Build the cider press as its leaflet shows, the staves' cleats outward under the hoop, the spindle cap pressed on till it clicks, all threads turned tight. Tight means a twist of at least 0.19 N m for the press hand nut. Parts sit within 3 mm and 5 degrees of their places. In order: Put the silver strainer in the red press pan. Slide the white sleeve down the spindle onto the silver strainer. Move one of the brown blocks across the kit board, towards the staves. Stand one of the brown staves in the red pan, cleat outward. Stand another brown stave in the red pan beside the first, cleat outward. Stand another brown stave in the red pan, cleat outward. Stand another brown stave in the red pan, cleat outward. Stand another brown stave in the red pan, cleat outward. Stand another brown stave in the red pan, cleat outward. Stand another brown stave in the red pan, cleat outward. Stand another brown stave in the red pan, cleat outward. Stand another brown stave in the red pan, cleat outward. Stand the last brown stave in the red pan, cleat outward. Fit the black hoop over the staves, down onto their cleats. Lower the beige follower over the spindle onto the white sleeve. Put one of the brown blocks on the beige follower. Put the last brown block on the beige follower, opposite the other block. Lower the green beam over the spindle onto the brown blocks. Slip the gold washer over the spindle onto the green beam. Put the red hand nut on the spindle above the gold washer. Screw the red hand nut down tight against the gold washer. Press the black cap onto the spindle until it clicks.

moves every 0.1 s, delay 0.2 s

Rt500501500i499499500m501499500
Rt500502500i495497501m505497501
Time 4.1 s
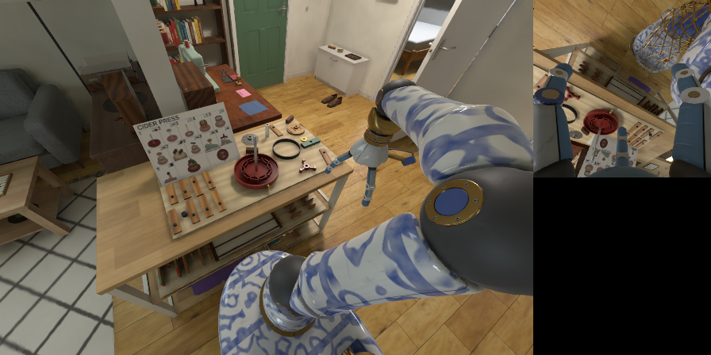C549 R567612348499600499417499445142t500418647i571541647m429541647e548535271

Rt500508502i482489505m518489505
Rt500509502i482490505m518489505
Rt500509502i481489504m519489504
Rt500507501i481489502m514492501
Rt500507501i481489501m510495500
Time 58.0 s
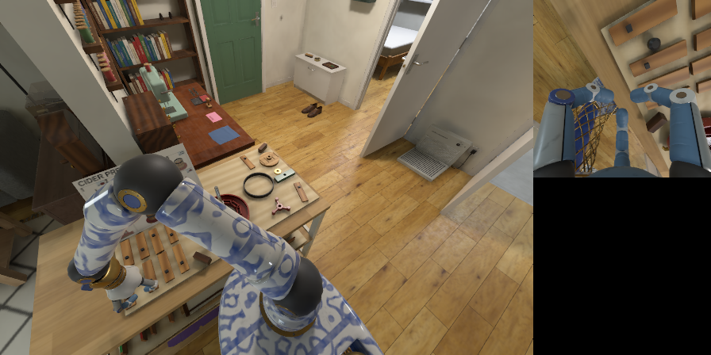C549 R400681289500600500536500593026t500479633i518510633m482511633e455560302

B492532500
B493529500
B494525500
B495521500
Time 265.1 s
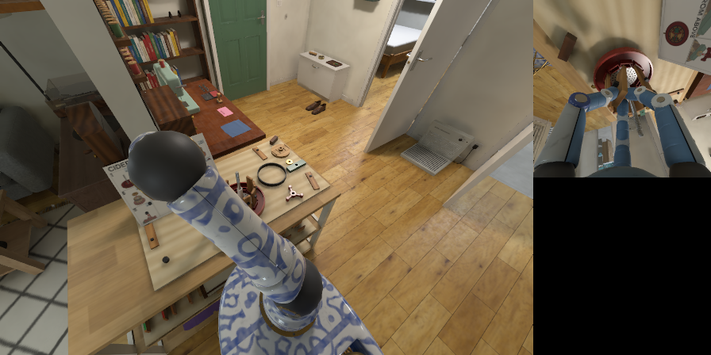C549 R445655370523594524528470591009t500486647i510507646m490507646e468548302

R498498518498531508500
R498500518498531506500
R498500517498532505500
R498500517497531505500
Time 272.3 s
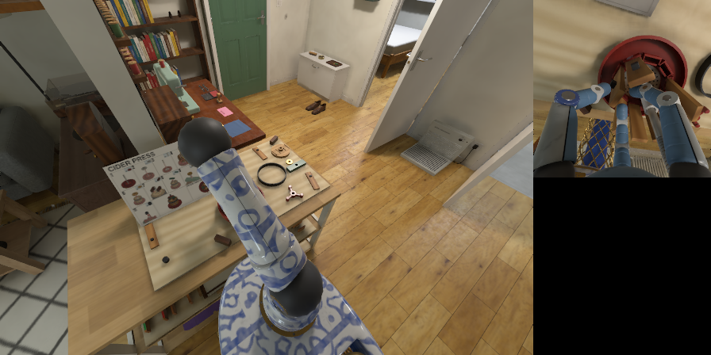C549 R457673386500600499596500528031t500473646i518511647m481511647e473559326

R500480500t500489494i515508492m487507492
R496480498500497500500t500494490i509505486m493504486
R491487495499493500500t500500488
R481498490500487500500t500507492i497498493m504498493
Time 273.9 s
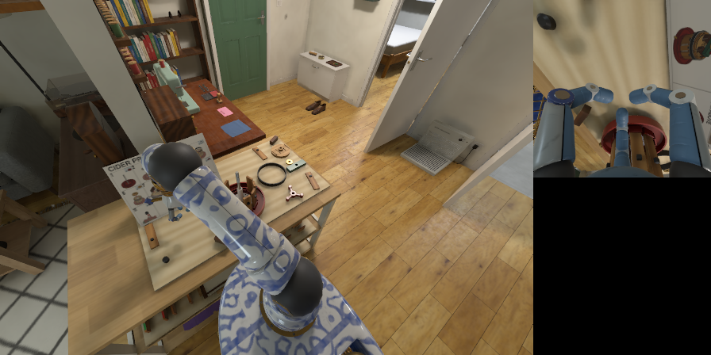C549 R412683362501600499518501598021t500479631i515509631m485509631e457569319

R456518475501469501500
R457517477500470501500
R461516479500473501500
R470512484500480501500
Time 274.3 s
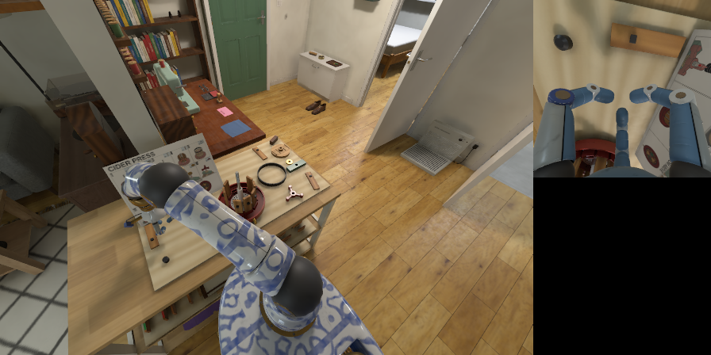C549 R390692350501600499466501594025t500479632i518510633m482510632e446585316

R480508488500486501500
R490504494
R497502498500498501500
hold
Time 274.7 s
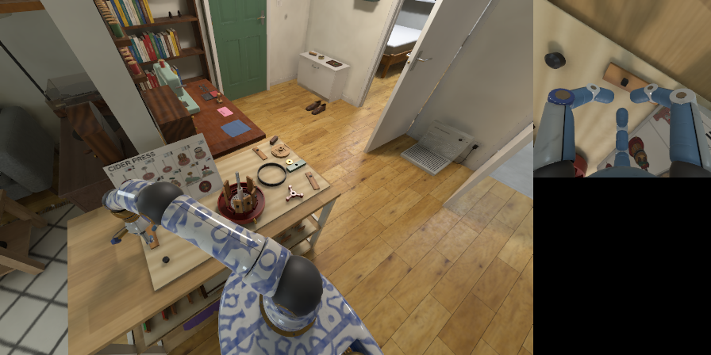C549 R380696344501600499443501582026t500479632i518510633m482510633e443593315

hold
hold
hold
hold
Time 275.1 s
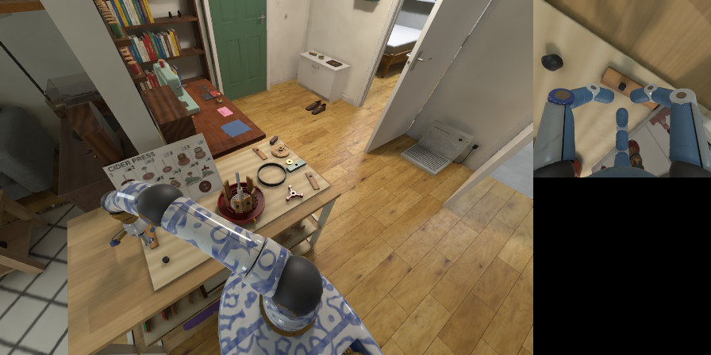C549 R379697344500600499442501581026t500479632i518510633m482510633e442594314

R500506500
R499513500501501500500
R499518500501502500500
R499519499501502500500
R500517500
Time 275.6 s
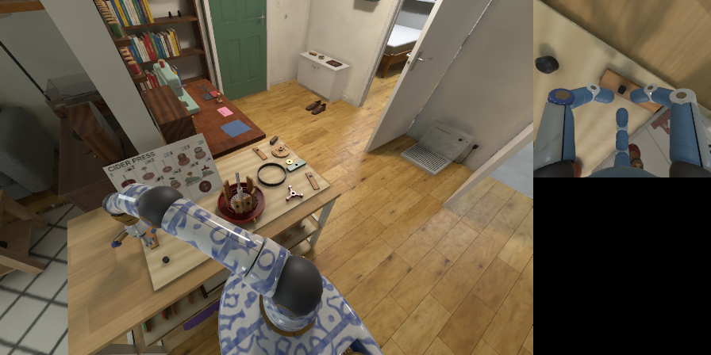C549 R378701344500600500443500582026t500479632i518510633m482510633e442596314

R500513500500501501500
hold
R500502500
hold
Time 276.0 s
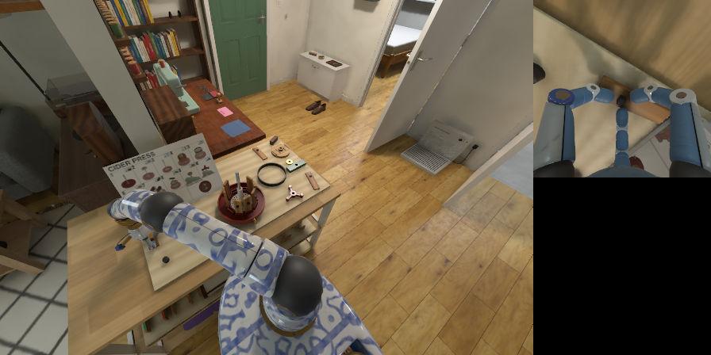C549 R378707343500600500444500583026t500479632i518510633m482510632e441601314

hold
Rt500503500i498499500m502499500
Rt500506500i496498500m504498500
hold
Rt500504500i496498500m504498500
Rt500503500i496497500m504498500
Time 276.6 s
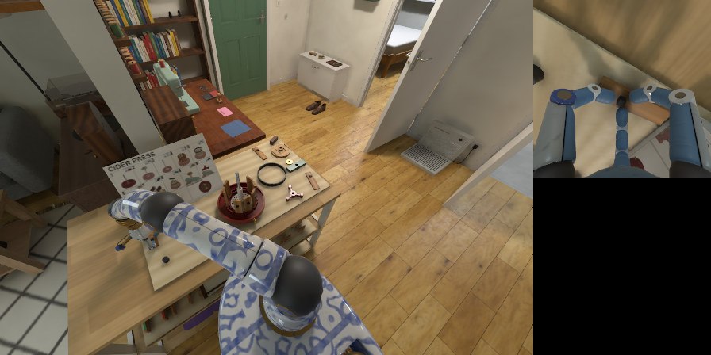C549 R378707343500600500444500583019t500483632i516509632m484509632e441601314

Rt500503500i496497500m504498500
Rt500504500i496497500m504498500
Rt500500499i498499499m501499499
Rt500503498i495497496m505497496
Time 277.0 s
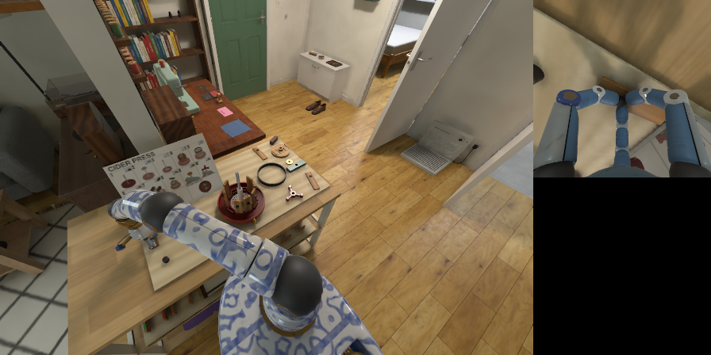C549 R378707344500600500444500583011t500487633i512507633m488507633e441601314

Rt500506496i491495493m509495493
R501498500t500507495i490494492m510495492
R501489500m509495493
R501480500i491495493
R507477500499502500500m509495494
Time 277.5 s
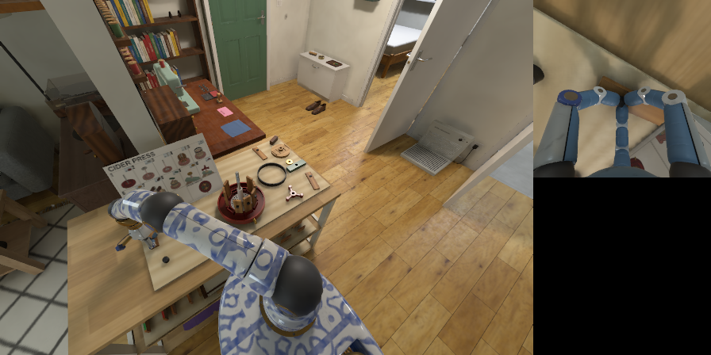C549 R378707343500600500444500583009t500488632i511506632m489506631e441601314

R515478500498505500500
R529482500496510501500
R542486499493515501500
R553486499491519501500
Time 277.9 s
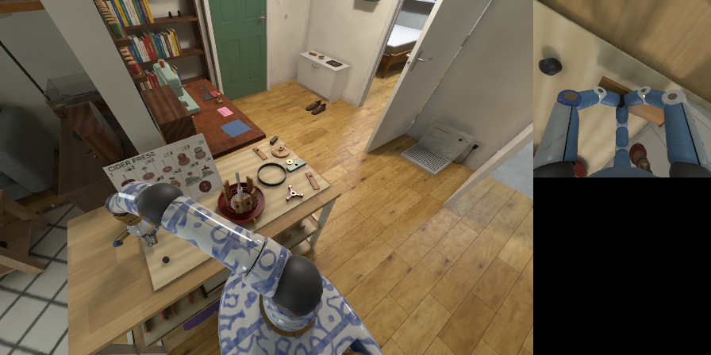C549 R381698343499600499447500585009t500488631i511506632m489506631e443591315

R559485499491521501500
R562484498490521500500
R562485499489521499500
R562488499489522498500
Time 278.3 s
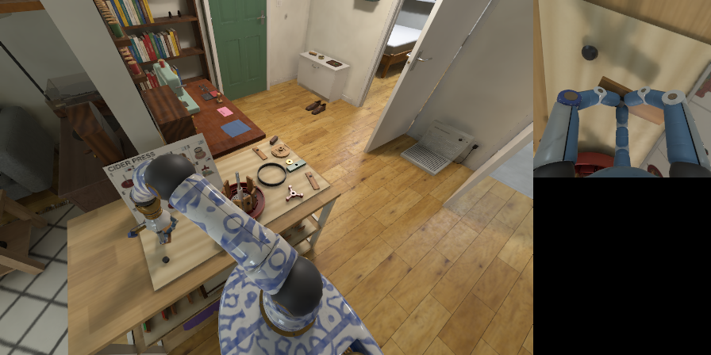C549 R402692343495599490470508595009t500488631i511506631m489506631e455573320

R561491499489522498500
R562498499488521497500
R562505500488520497500
R554510500489518497500
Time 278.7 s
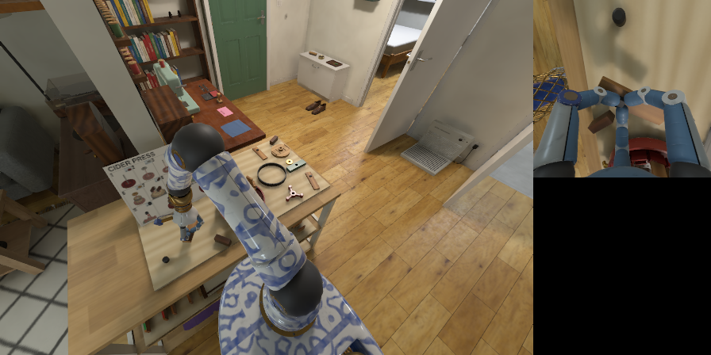C549 R431687342490597476505524597009t500488631i511506631m489506631e475559328

R545511500491515497500
R531514502494510497500
R519517504497505498500
R509518506498502499500
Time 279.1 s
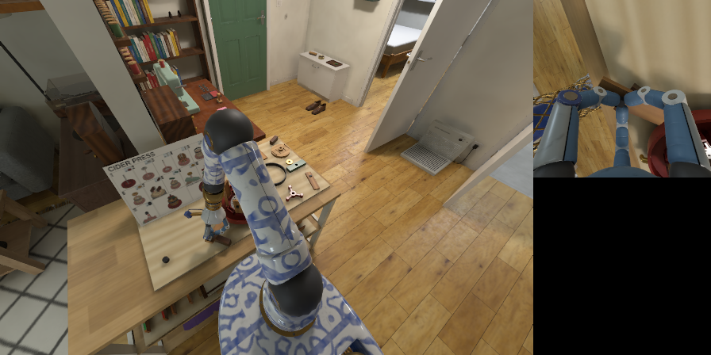C549 R452691341486593466530537588009t500488631i511506631m489506631e485560336

R505516507
R502509504
hold
R500500500501500500500
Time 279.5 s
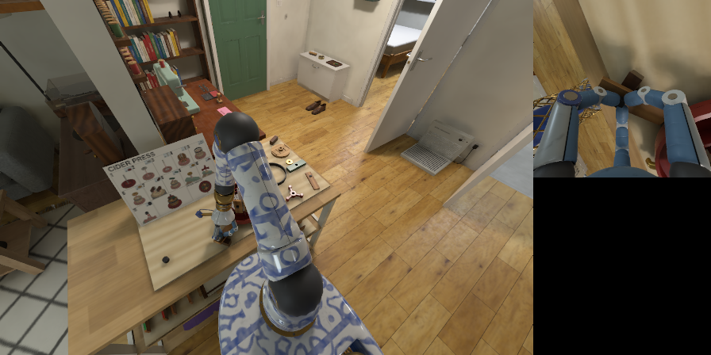C549 R456697343486592464533539586009t500488631i511506631m489506631e485565340

hold
hold
Rt500504497i493496495m507496495
Rt500501499i498499498m502498498
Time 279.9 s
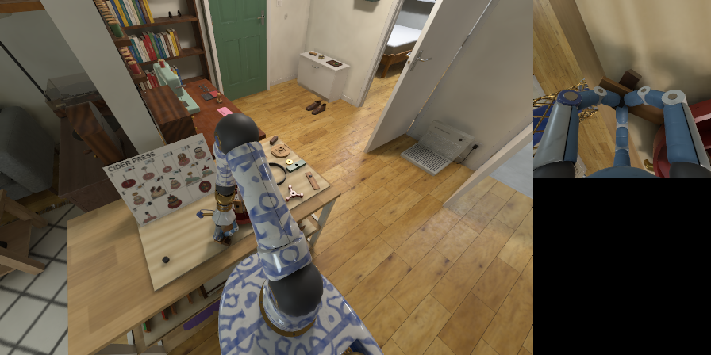C549 R456698344486592464533538586009t500488631i511506631m489506631e485566341

Rt500499500i501500500m499500500
Rt500499500i501501500m499501500
Rt500498500i501501500m499501500
Rt500498500i502501500m498501500
Rt500494501i505503500m495503500
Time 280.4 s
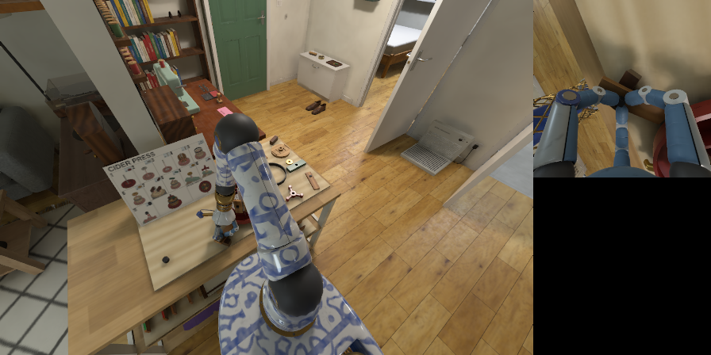C549 R456698344486592464533538587012t500486632i512507632m488507632e485566341

Rt500491500i509505500m492505500
Rt500492501
Rm495503501
Ri502501501
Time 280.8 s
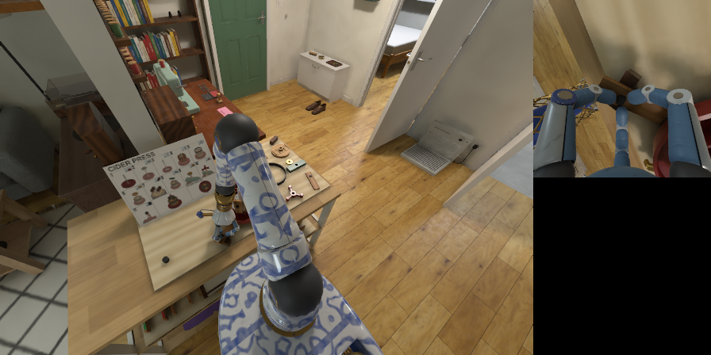C549 R456698344486592465533538587023t500480632i517510632m483509632e485566341

Rt500499500
hold
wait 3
R500498500
R501491503
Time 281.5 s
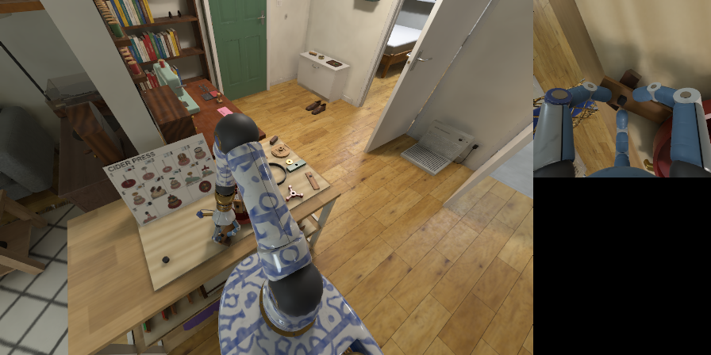C549 R456698344486592465533538587034t500475632i522512633m479512633e485565341

R502484506501499500500
R502485505503495500500
R501489501505491501500
R499493498509485502500
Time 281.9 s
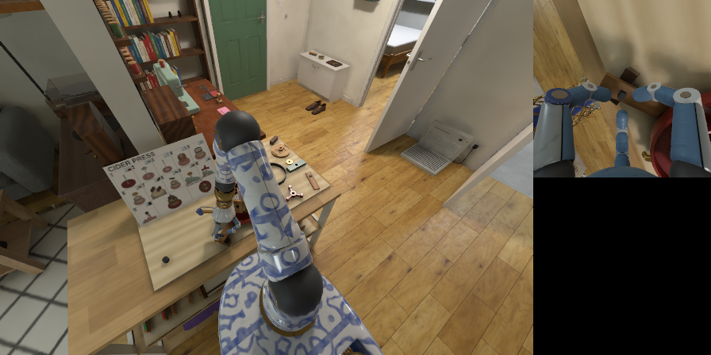C549 R456694345486593465531537587034t500475632i522512633m479512633e486563339

R498495495513479502500
R498496494515474502500
R497495493516472501500
R497495493516471499500
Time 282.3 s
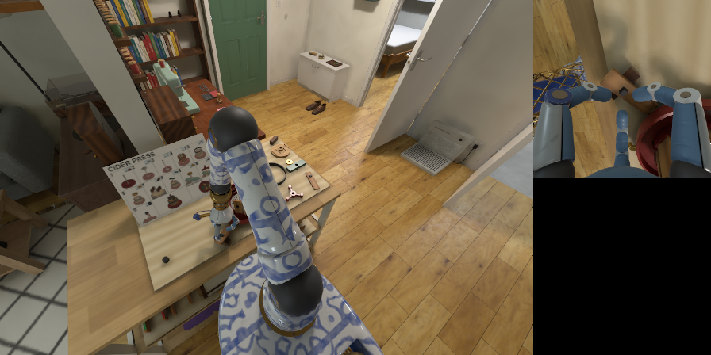C549 R456691344491597477507524597034t500475632i522512633m478512633e485558334

R497495493515471497500
R497496493514471495500
R498496494514471494500
R498496493514471493500
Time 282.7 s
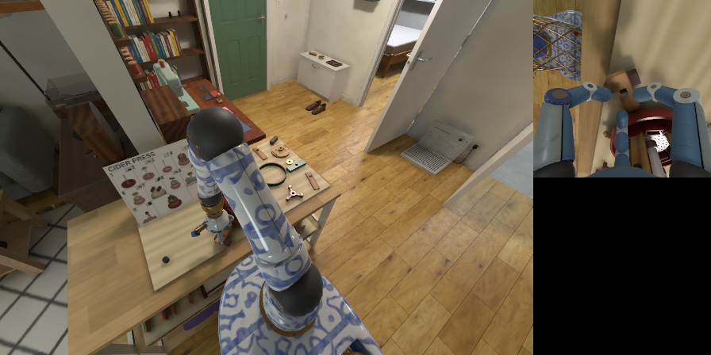C549 R455689342500600499461501592034t500475632i522512633m478512633e477551320

R497496493513471492500
R497497493513471490500
R498498493513472488500
R498498493512472486500
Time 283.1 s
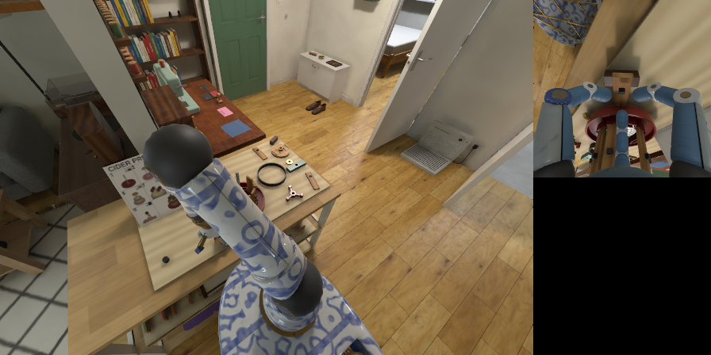C549 R454688340506598518425492566034t500475632i522512633m478512633e466550303

R498499494511472485500
R498501494511473484500
R498503493511474483500
R498504493510474481500
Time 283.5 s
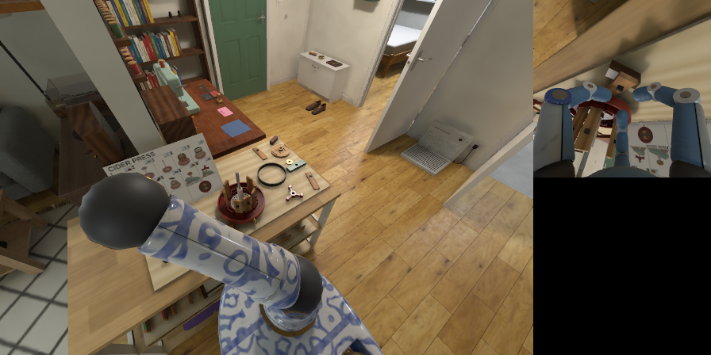C549 R454687338514592537405502530034t500475632i522512633m478512633e455556281

R499504494510475480500
R499505495509476479500
R498505494508477478500
R498506494508478477500
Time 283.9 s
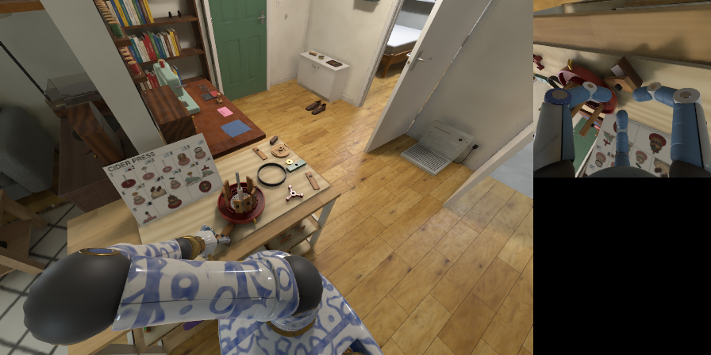C549 R453688336521581555404528496034t500475632i522512633m478512633e448567261

R498506494507479477500
R499506494507480475500
R499506494506481474500
R498506494506482473500
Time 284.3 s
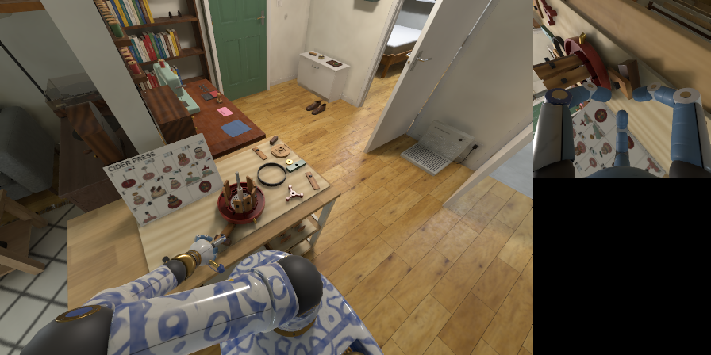C549 R453690334526568568421556474034t500475632i522512633m478512633e446576251

R498506494505483473500
R499506495505486473500
R499505496505488475500
R499504497503491480500
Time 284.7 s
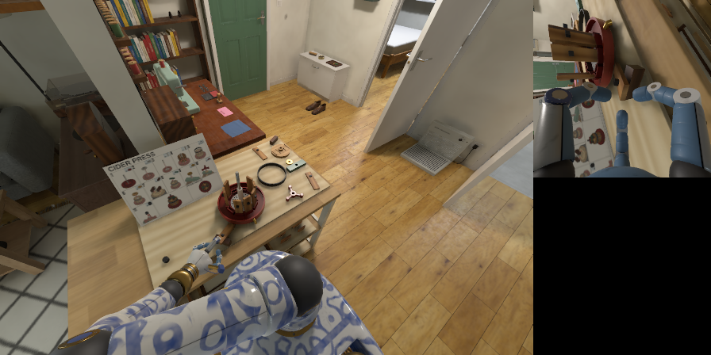C549 R452692332531548582463585464034t500475632i522512633m478512633e443589245

R500503497502494486500
R500502499501497493500
hold
R500500500500500500500
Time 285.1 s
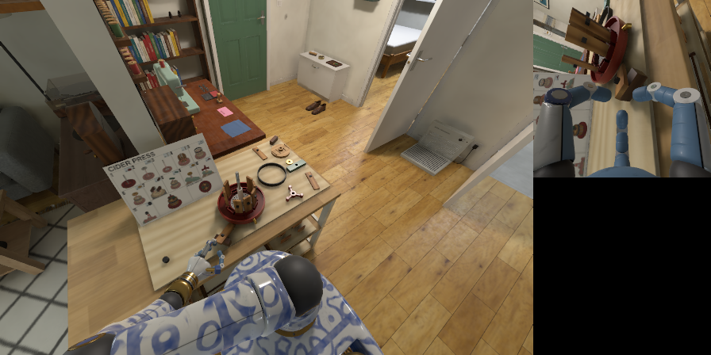C549 R451693331533538586486592464034t500475632i522512633m478512633e441595245

hold
Rt500507501i497498501m503498501
hold
Rt500507500i497498501m503498501
Rt500504500i496498501m503498501
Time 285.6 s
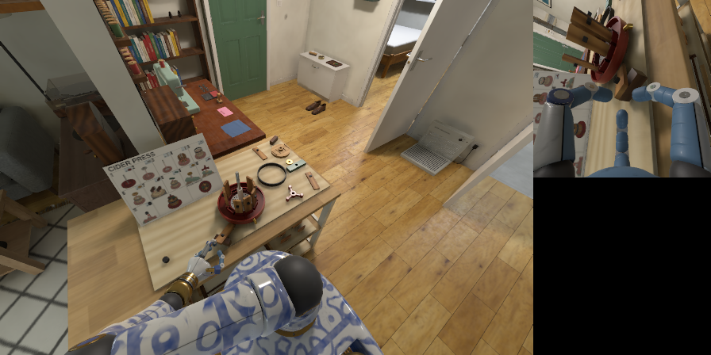C549 R451693331533538586486592464028t500480633i520511634m480511634e441595245

Rm503498501
Ri496498501m504498501
Rt500501501i496498501
Rt500500501m504498501
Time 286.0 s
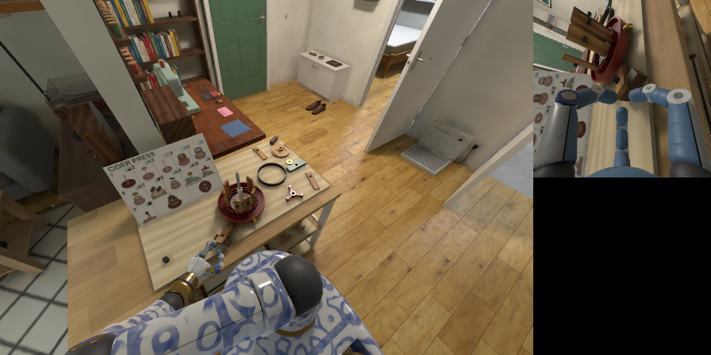C549 R451693331533538586486592464020t500484633i516509635m483509635e441595245

Rt500500501i499499501m502499501
Ri500500502m501500502
Rt500500501m499501502
Ri501501502m499501502
Ri502501502m498501502
R501500501t500499502i503502504m497501504
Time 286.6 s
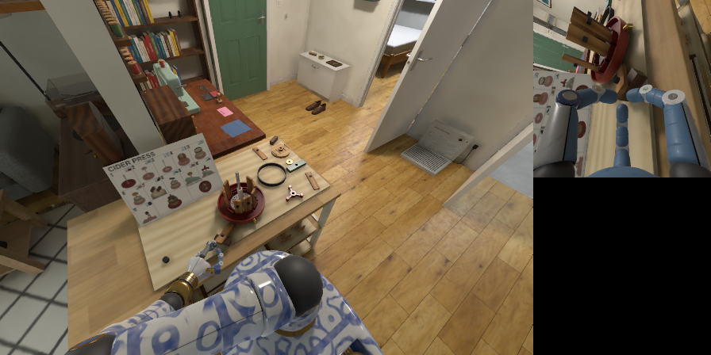C549 R451693331533538586486592464017t500484635i515508638m485509638e441595245

R501502505500500499500
R502505509500500498500i503502503m497502503
R503506512i503502503m497502503
R504506512i503502503m497502503
R503503507t500498503i503502503m497502503
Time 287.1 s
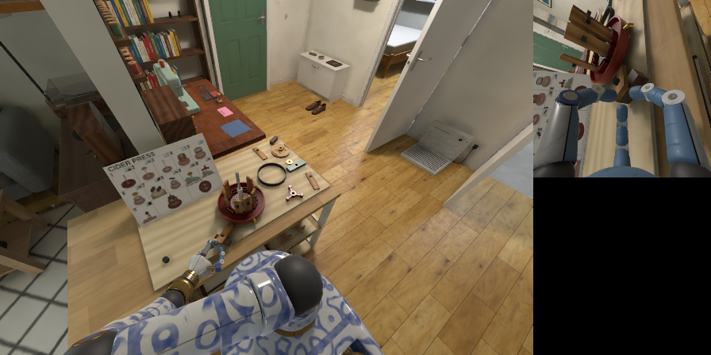C549 R452695333533538586488593464023t500483637i518510642m482510642e440596246

Rt500493507i503502503m497502503
R501500500t500493507
Rt500493506
hold
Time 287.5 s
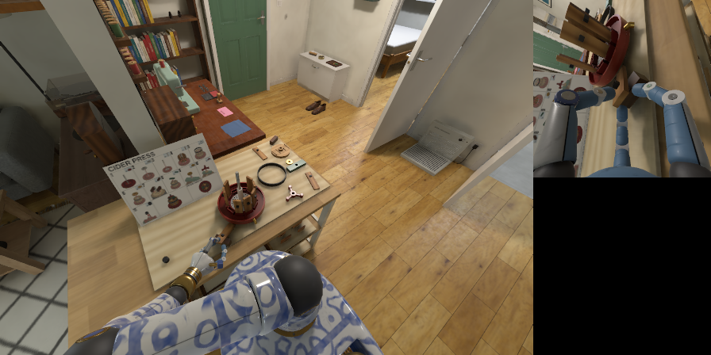C549 R453696336533538586488593464032t500479642i522513646m478513646e439599247

hold
Rt500508502i494497501m506497501
hold
Rt500510500i494496501m506496501
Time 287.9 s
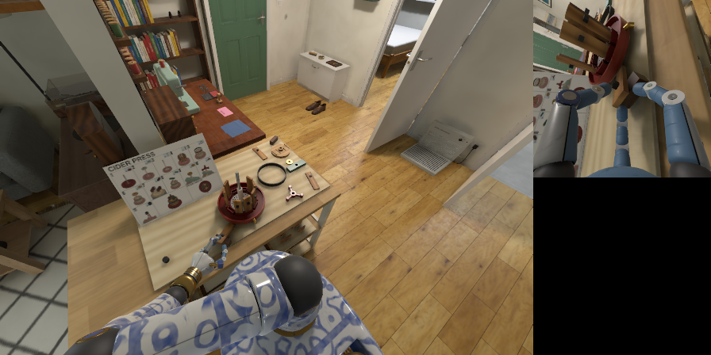C549 R453696336533538586488593464036t500474647i523513647m477513647e439599247

Rt500509498i493495499m507495499
Ri494496499m506496499
Ri495497499
Rt500506499i493495498m506496498
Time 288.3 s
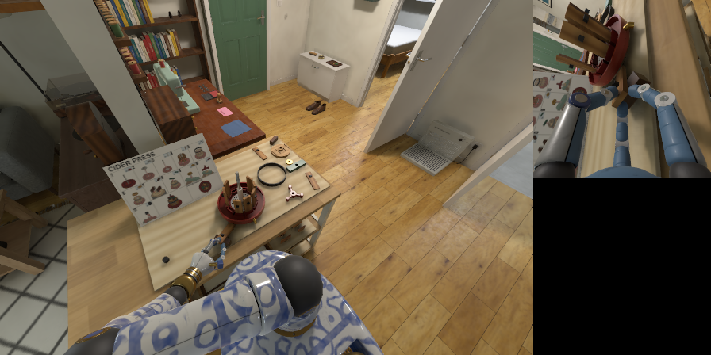C549 R453696336533538586488593464017t500486647i515509648m485509648e439599247

Rt500508498i492493497m507494497
Rt500510496i492492495m508493496
Rt500511495i493491495m507492496
Rt500513493i496491496m505492496
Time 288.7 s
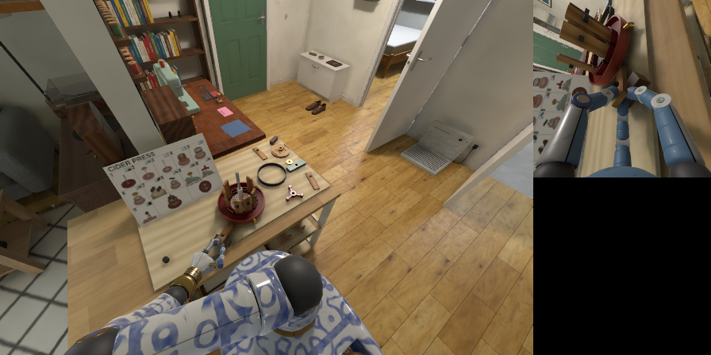C549 R453696336533538586488593464010t500486648i510508647m490508647e439599247

Rt500514492i499491496m503491496
R500498499
R498491494
R496482489
R495471489
R496464493501500502500
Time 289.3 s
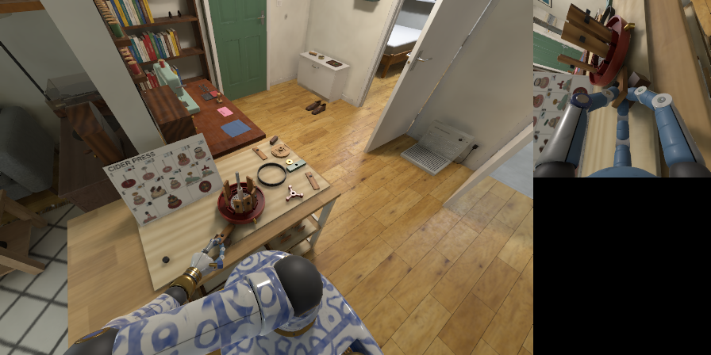C549 R453694335533538586488593464010t500487647i510508646m490507646e440597247

R498468497501502506500
R499477501501505511500
R500484506502509518500
R501489510502512524500
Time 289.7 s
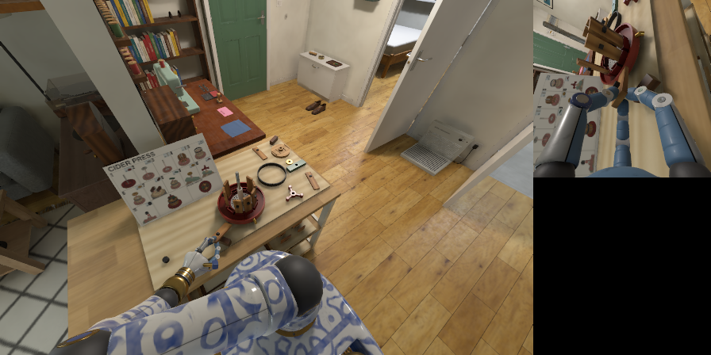C549 R451682331532539586484592464010t500487647i510507646m490507646e445584246

R501491512502514528500
R501491512502515529500
R501490512501516530500
R502490512501518529500
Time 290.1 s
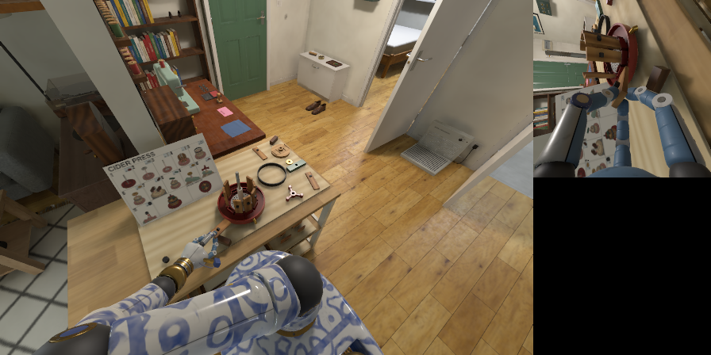C549 R451676335531549581445579474010t500487647i511507646m490507646e449575247

R502490512501519528500
R502490512501519528500
R501490512500519527500
R502491513500521526500
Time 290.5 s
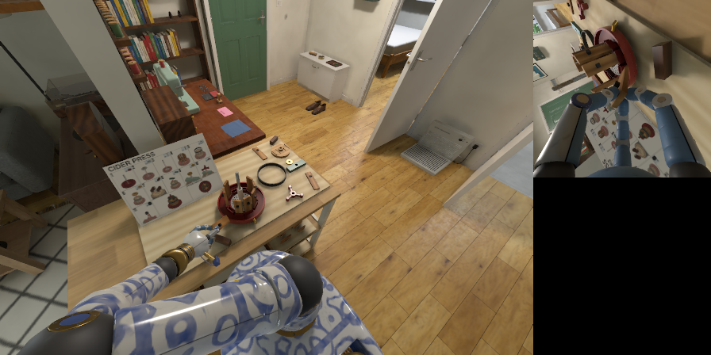C549 R452673340528561574413548494010t500487647i511507646m490507646e452567250

R502491513499522526500
R501490513499522525500
R501490513499523524500
R502490513499524523500
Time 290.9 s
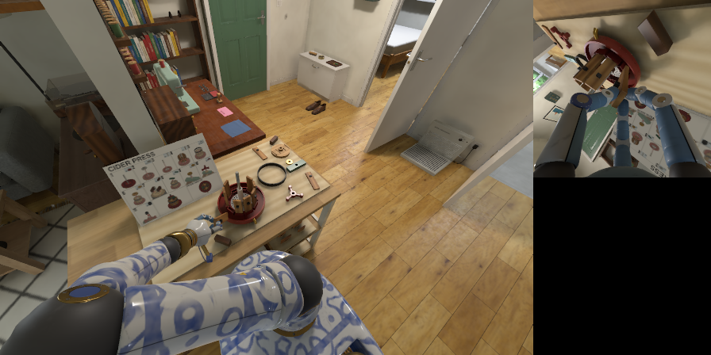C549 R453670344525570567403516520010t500487647i511507646m490507646e454562255

R502491512498525523500
R502491512498526522500
R502490513498526521500
R501490513497527521500
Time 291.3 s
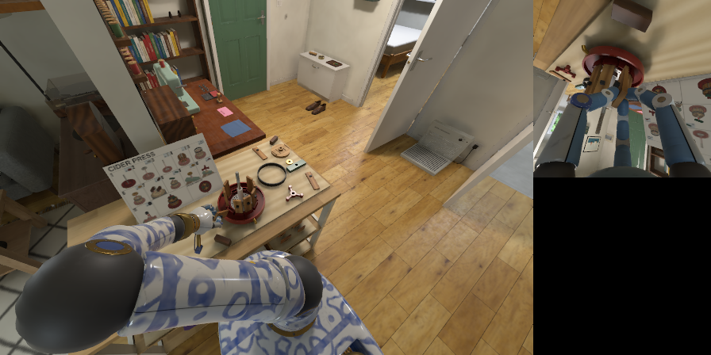C549 R453666349521579557416485552010t500487647i511507646m490507646e458554265

R502490513497527520500
R502491513497528518500
R501491513496528517500
R502491513495529517500
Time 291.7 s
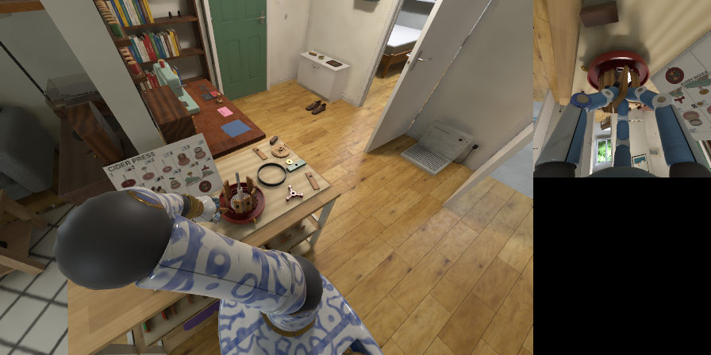C549 R454662355516588546456465583010t500487647i511507646m490507646e466546278

R502491513495529516500
R502491512495529515500
R502491512495530514500
R502491513494530513500
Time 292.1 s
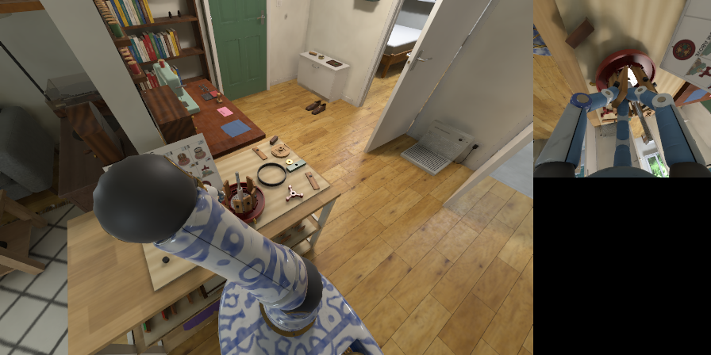C549 R454659359512593535498465594010t500487647i511507646m490507646e470543285

R502492512494528511500
R502495509496524508500
R502504505501517505500e492505500
R502513501506510502500
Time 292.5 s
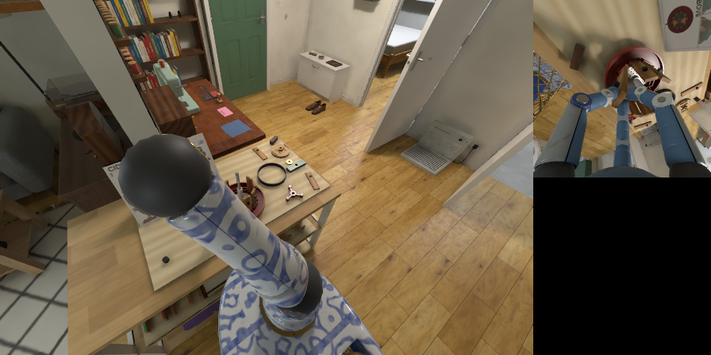C549 R454656364506597522547477585010t500487647i511507646m490507646e473542292

R502520497509504499500
R502522496511500498500
R501514497
R501504498503499499500
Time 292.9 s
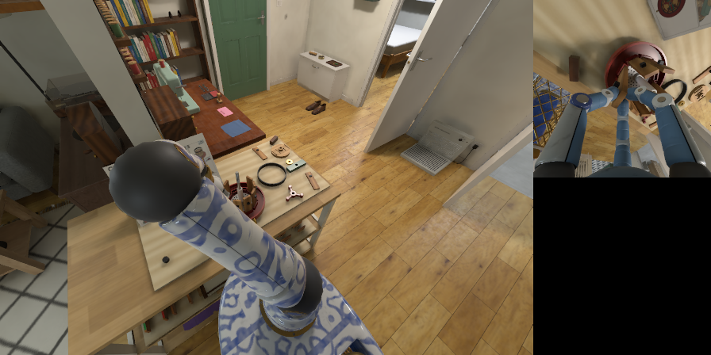C549 R456662365508595530558471576010t500487647i511507646m490507646e466546289

hold
hold
hold
hold
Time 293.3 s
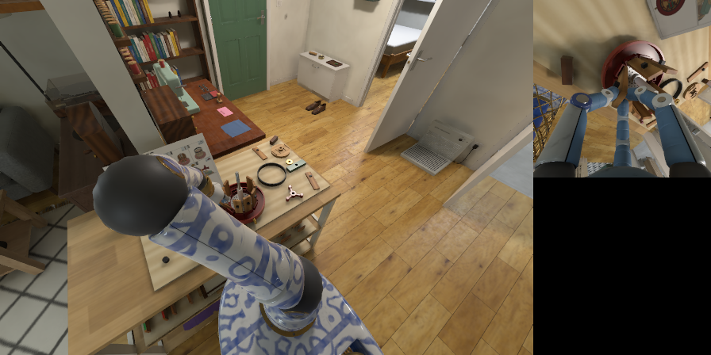C549 R456664364509593535557467575010t500487647i511507646m490507646e465547288

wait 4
R502505502500502498500
R503510504501503497500
R502511504501502498500
R502508503
